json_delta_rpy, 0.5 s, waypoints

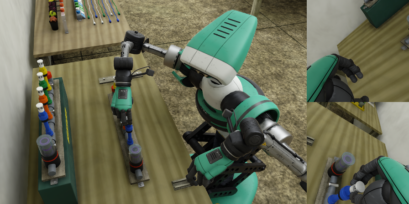R 497 -52 183, 2 4 -100, 49 87 4, 8, tips 15 35 124, 24 58 125, 6 57 124, -10 43 56, -22 42 51. L 419 334 244, 0 0 -100, -97 25 0, 35, tips 15 -22 124, 24 -72 125, 6 -72 125, -10 -40 66, -22 -39 59. Base. Camera 783 713 1001, -34 -66 -67, -88 47 -1

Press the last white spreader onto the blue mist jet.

{"right": {"position": {"x": 0.2, "y": 0.1, "z": -6.6}, "grip": 0.00, "thumb": {"thumb_x": 1.2, "thumb_y": 24.4, "thumb_z": -10.0}, "index": {"index_x": -2.1, "index_y": -10.8, "index_z": -4.2}, "middle": {"middle_x": -0.7, "middle_y": -11.3, "middle_z": -5.8}, "ring": {"ring_x": 0.1, "ring_y": -0.4, "ring_z": 0.4}, "little": {"little_x": 0.9, "little_y": -1.2, "little_z": 1.3}}, "left": {"position": {"x": 0.3, "y": 0.0, "z": -0.3}, "rotation": {"roll": 0.1, "pitch": -0.3, "yaw": -0.4}, "grip": 0.38, "thumb": {"thumb_x": -0.2, "thumb_y": 0.6, "thumb_z": 0.0}, "index": {"index_x": 0.2, "index_y": -0.6, "index_z": 0.1}, "middle": {"middle_x": 0.0, "middle_y": 0.6, "middle_z": 0.4}, "ring": {"ring_x": -0.1, "ring_y": 0.0, "ring_z": -0.5}, "little": {"little_x": 0.2, "little_y": 0.0, "little_z": 0.1}}}
